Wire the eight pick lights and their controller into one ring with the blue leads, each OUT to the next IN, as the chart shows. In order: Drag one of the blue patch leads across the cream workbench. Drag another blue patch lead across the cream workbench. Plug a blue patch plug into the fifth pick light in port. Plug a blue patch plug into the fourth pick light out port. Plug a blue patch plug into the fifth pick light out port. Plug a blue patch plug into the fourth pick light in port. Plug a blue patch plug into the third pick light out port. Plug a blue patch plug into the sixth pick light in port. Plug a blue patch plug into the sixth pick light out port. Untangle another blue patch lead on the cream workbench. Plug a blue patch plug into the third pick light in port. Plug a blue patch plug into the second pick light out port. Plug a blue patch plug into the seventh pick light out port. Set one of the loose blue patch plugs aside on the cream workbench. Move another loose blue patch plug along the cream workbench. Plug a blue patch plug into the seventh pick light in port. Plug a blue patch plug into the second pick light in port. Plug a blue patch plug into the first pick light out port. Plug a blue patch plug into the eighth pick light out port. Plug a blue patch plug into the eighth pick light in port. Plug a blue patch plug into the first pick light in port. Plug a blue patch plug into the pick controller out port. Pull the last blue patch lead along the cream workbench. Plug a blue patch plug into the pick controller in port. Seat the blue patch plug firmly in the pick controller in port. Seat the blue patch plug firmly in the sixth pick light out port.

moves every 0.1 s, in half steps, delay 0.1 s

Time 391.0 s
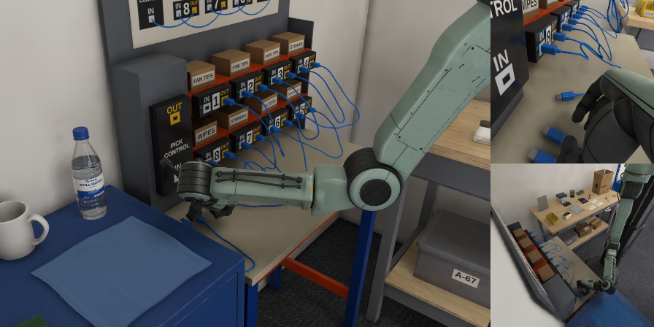C528 R477667495467589531569500573012t523534629i523578630m508552590r486548580e563612446

R500514500500492500500
R499528498500486500500
R499536498500488500500t499500500
R498540501500490500500
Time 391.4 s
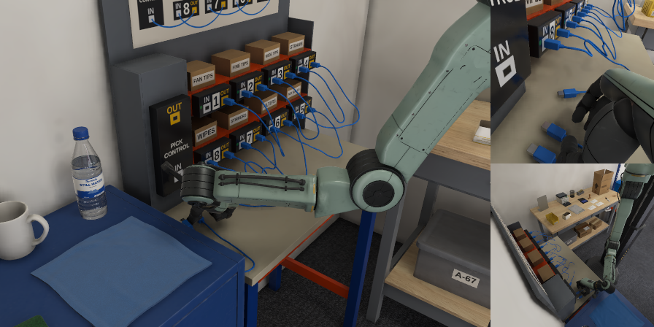C528 R477671494465589529564500577012t523534629i523578630m508552590r486548580e566613446

R494532509500494500500
R490518514
R485508517
R487504517
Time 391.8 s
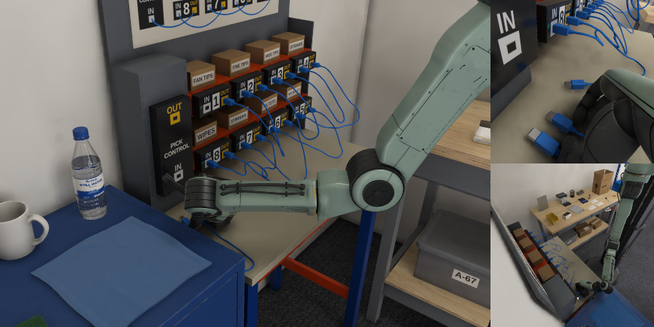C528 R475677496464589528561500579011t522534629i523578630m508552590r486548580e564612447

R491502512
hold
Rt501500500
hold
